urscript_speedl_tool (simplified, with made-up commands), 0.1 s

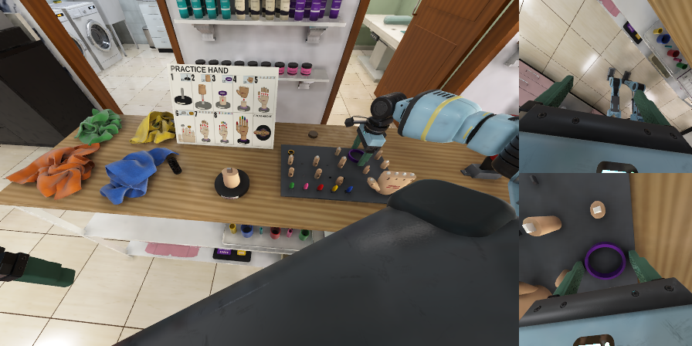R 392 490 490, 0 100 0, 9 0 100, 81. L -329 280 14, 0 100 0, 91 0 41, 110. Base. Head -24 51. Camera 1312, 0 78 63, 100 0 0

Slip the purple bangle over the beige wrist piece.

right: speedl(in_tool([0.000, -0.001, 0.004, 0.00, 0.00, 0.00]), a=5)
right: rq_move(159)
left: speedl(in_tool([0.000, 0.000, 0.000, 0.00, 0.00, 0.00]), a=5)
left: rq_move(0)
set_base([0.000, 0.000, 0.00])
set_head([0.00, 0.00])
